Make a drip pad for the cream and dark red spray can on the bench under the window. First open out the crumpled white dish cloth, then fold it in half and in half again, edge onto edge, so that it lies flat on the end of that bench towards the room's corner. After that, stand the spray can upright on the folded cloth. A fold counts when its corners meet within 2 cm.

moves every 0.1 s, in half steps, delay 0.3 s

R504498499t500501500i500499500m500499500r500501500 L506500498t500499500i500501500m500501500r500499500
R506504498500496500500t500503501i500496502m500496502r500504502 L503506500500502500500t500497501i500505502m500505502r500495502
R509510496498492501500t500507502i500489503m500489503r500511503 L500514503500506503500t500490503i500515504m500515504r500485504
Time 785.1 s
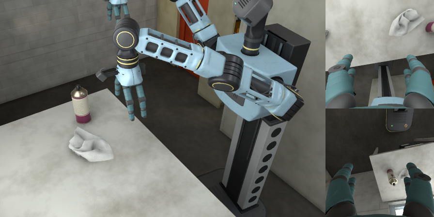C539 R461622538500600500542500409112t519434631i519566631m481566631r481434631e521597575 L481640430500600500458500591112t519566631i519434631m481434631r481566631e551615435

R514526492497482502500t500505501i500492502m500492502r500508502 L492530506501514504500t500495500i500504500m500504500r500496500
R519542489495470503500t500517504i500474504m500474504r500526504 L484546509501522509500t500497499i500502498m500502498r500498498
R526556484493460505500t500501499i500501498m500502498r500499498 L476562512502528510500t500498499i500498499m500498499r500502499
R529566482491454504500t500499498i500505497m500505497r500495497 L471572515501534512500t500490502i500517502m500517502r500483502
R531570481489452505500i500509496m500509496r500491496 L467576516501536512500t500496499i500504499m500504499r500496499
R531572481489450505500t500501498i500502497m500502497r500498497 L467580516502536513500t500491498i500507498m500507498r500493498
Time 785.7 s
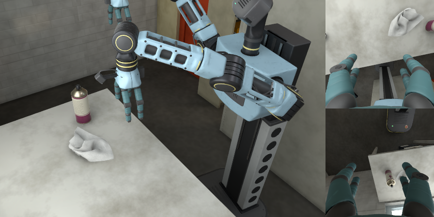C539 R462625537499600499549499413095t519443633i519554634m481554634r481446634e522598578 L479643430499600500464500593101t519559632i519442632m481442632r481558632e552614432

R531572481489450505500t500502500i500499500m500499500r500501500 L467578516502536513500t500493499i500504498m500504498r500496498
R532572480491450504500t500512501i500482502m500482502r500518502 L467580516502536513500
R532570480491450504500t500505500i500495500m500495500r500505500 L467578516500536514500t500490500i500516500m500516500r500484500
R531572481491450504500t500502500i500497500m500497500r500503500e489546540 L466578514500536514500t500495500i500504500m500504500r500496500
R531572481489450505500t500511500i500484499m500484499r500516499e486548536 L466578514500536514500t500489500i500511500m500511500r500489500
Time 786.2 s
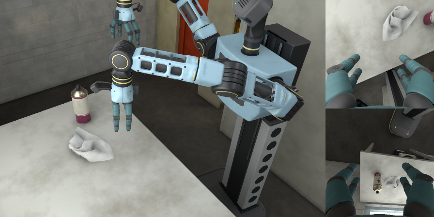C539 R466638534497600493572497430096t519444631i519556631m481556631r481444631e523604589 L473657433492600502484497599085t519550631i519449632m481449632r481551632e553616427

R531572481489450505500t500504500i500498499m500498499r500502499e487550534 L464580515502538513500t500495499i500507499m500507499r500493499
R531572481489450505500t500509499i500493499m500493499r500507499e489546530 L465580517502538513500t500487498i500521497m500521497r500479497
R531572481491450504500t500505499i500494499m500494499r500506499e488544525 L467578516502536513500t500494500i500508500m500508500r500492500
R531572481491450504500t500514498i500478497m500478497r500522497 L467578516500536514500t500488500i500511500m500511500r500489500
R531572481491450504500t500505499i500496499m500495499r500504499 L466578514499536513500t500495501i500505501m500505501r500495501
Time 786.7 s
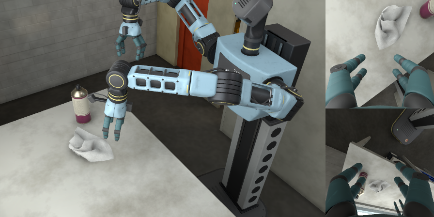C539 R472654530498599485592496462068t519456632i519540632m481541632r481460632e521613597 L464674437484599505512496599057t519536631i519463631m481463631r481537631e550623425

R531570481489452505500t500505500i500497500m500497500r500503500 L466578514499536513500t500488500i500510500m500510500r500490500
R529568482491452504500i500501500m500501500r500499500 L469576515501534512500t500492498i500513497m500513497r500487497
R526558484492458506500t500503500i500494499m500494499r500506499 L472564512501530512500t500484494i500525490m500525490r500475490
R521546488495468503500t500511498i500481496m500481496r500519496 L481550511501524509500t500496500i500503500m500503500r500497500
R514528492497480502500t500506499i500492499m500492499r500508499 L489532505
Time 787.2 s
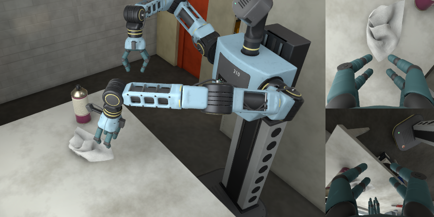C539 R477667526501598479600497492048t519466630i519530631m481530631r481470631e519621602 L458688440479597510534498594032t519525631i519477631m481477631r481523631e545633426

R509514496t500500501i500505501m500505501r500495501 L497516502501508504500t500501501i500500501m500501501r500499501
Ri500510502m500510502r500490502 Lt500488495i500519491m500520491r500480491
Lt500496499i500506498m500506498r500494498
Lt500504502i500491503m500492503r500508503
Lt500506503i500488505
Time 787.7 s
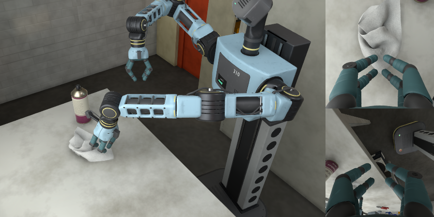C539 R481677524504597475599500516032t519473630i519522630m481522630r481478630e518625603 L452700442475596515550500586010t519515630i519488629m481488630r481512629e543641429

hold
hold
R504498499 L507498500
R506498498 L509496499
hold
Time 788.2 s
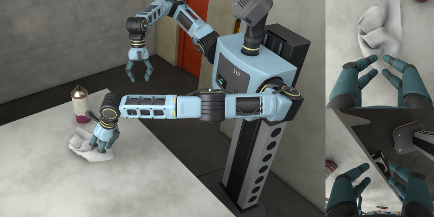C539 R481677524504597475599500517043t519470631i519529631m481529631r481471631e518625603 L452700442475596515551500586012t519515631i519487630m481487630r481513630e543641429

hold
hold
hold
L504502499
L503506500
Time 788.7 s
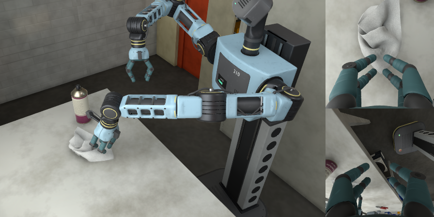C539 R482677523504597475599500517043t519470631i519529631m481529631r481471631e518625603 L452700442475596515551500586014t519515631i519485631m481486631r481514631e543641428

L503510500
L503514500
L503514500
L503516500
L500514500
L500514500
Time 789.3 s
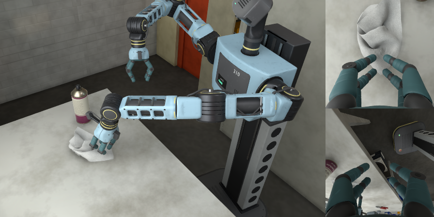C539 R482677523504597475599500517043t519470631i519529631m481529631r481471631e518625603 L452701442475596515551500586014t519515631i519485631m481486631r481514631e543642428

L500514500
L503514500
L503514500
L503514500
L504514499
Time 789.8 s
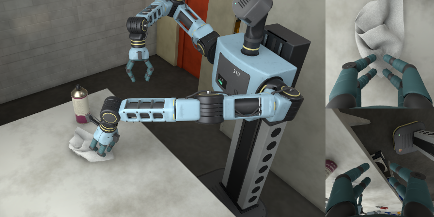C539 R482677523504597475599500517043t519470631i519529631m481529631r481471631e518625603 L451704442475596515551500586014t519515631i519485631m481486631r481514631e542644430

L504514499
L504514499
L504514499
L504514499
L504498499
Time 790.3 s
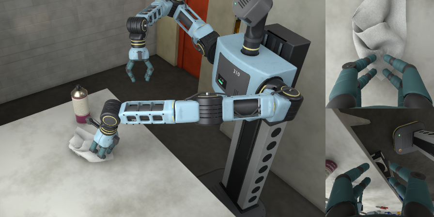C539 R482677523504597475599500517043t519470631i519529631m481529631r481471631e518625603 L451707443475596515551500586014t519515631i519485631m481486631r481514631e542646430

Lm500499501r500501501
Lr500502501
hold
hold
Lm500498501
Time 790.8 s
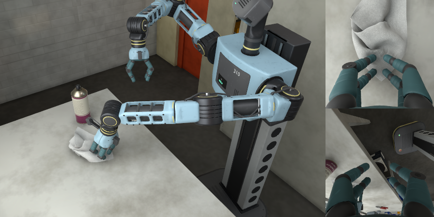C539 R482677523504597475599500517043t519470631i519529631m481529631r481471631e518625603 L451708443475596515551500586014t519515631i519485631m481486631r481514631e542647431

L508500497
L515500490
L528502478
L547502460
L565502442
L580502429m500498500
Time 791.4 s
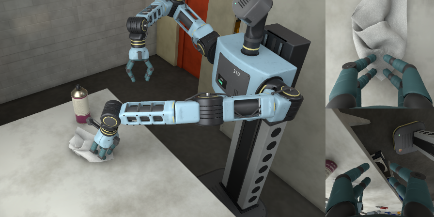C539 R482677524504597475599500517043t519470631i519529631m481529631r481471631e518625603 L452708442475596515551500586014t519515631i519485631m481485631r481515631e542646430

L587502425
L590502422
L590502422
L590502422
L590502422
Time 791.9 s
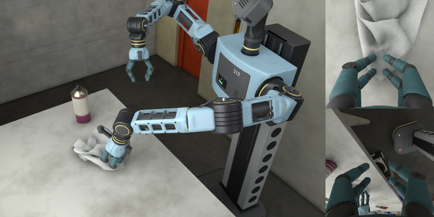C539 R482677523504597475599500517043t519470631i519529631m481529631r481471631e518625603 L464708431474595515550500586014t519515631i519485631m481485631r481515631e551637412

L590502420m500499501
L590504420
L589504421
L587504422
L587504425
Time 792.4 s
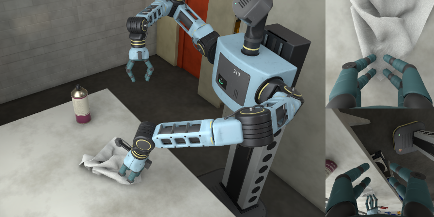C539 R482677523504597475599500517043t519470631i519529631m481529631r481471631e518625603 L479708417474595515550500586014t519515631i519485631m481484631r481515631e566632396

L580504429
L565504442
L546504458
L529504475
hold
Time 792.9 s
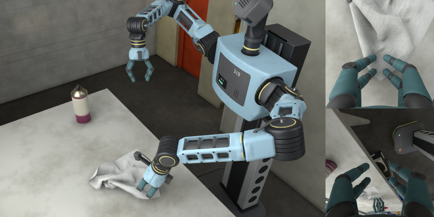C539 R482677523504597475599500517043t519470631i519529631m481529631r481471631e518625603 L497708401474595515551500586014t519515631i519485631m481485631r481515631e583633386

hold
hold
hold
L503494498
L502482499t500501500i500499500m500497500r500502500
L498462504499502498500e500500500
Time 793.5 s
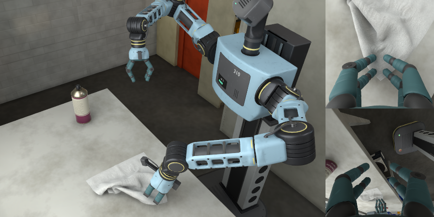C539 R482677523504597475599500517043t519470631i519529631m481529631r481471631e518625603 L502708397474595515551500586014t519515631i519485631m481485631r481515631e589634384

L492444513498504497500t500506500i500494500m500494500r500506500e492498503
L476444532493512493500e461492515
L456456553489522488500t500506500i500494500m500495500r500505500
L436474576486530483500t500509500i500490500m500492500r500509500
L422488594481538479500t500505500i500494500m500495500r500506500
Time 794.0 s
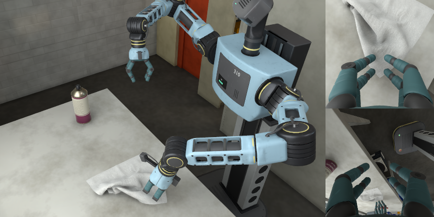C539 R482677523504597475599500517043t519470631i519529631m481529631r481471631e518625603 L501702398476596515552500586020t519518631i519482631m481481631r481518631e590633384

L414496604480540478500t500512500i500487500m500488500r500513500
L414500604478542479500t500505500i500495500m500495500r500505500
L426506596482538481500t500512500i500488500m500488500r500512500
L440516581484532484500t500504500i500495500m500494500r500505500
L460530555490522490500t500507500i500492500m500492500r500508500
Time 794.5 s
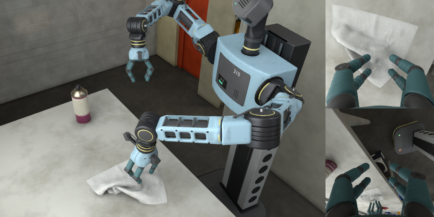C539 R482677523504597475599500517043t519470631i519529631m481529631r481471631e518625603 L488698413491599508569501572044t519530631i519470631m481471632r481530631e570631394

L477540530
L492548513
L500548503
L503542500
L502530499e495510506
